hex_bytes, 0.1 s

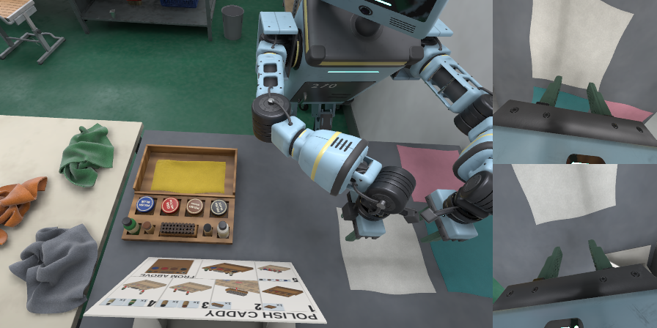R 297 621 215, 0 100 -1, -3 -1 -100, 51. L 499 622 213, 0 100 0, 2 0 100, 48. Base. Camera 770, 4 84 54, 100 -4 0

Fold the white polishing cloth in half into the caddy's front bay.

80080080080080080088E8008008008008008008F8816871801
